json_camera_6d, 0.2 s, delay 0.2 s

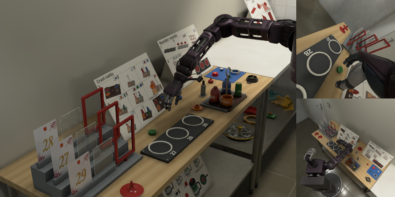R 107 31 1792, -11 85 52, -62 35 -71, 50, tips 13 8 105, 20 71 106, 6 70 106, -8 34 55, -18 32 50. Base. Camera 926, -2 -90 -43
{"arm": {"position": [0.107, 0.031, 1.792], "rotation": [0.779, 0.399, -0.483, -0.617, 0.350, -0.705], "gripper": 0.050, "thumb": [0.013, 0.008, 0.105], "index": [0.020, 0.071, 0.106], "middle": [0.006, 0.070, 0.106], "ring": [-0.008, 0.034, 0.055], "little": [-0.018, 0.032, 0.050]}, "base": [0.000, 0.000, 0.000]}

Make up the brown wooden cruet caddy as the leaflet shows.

{"arm": {"position": [0.044, 0.091, 1.797], "rotation": [0.538, 0.500, -0.679, -0.840, 0.249, -0.482], "gripper": 0.051, "thumb": [0.013, 0.007, 0.105], "index": [0.020, 0.072, 0.105], "middle": [0.006, 0.070, 0.106], "ring": [-0.008, 0.034, 0.055], "little": [-0.017, 0.032, 0.050]}, "base": [0.000, 0.000, 0.000]}
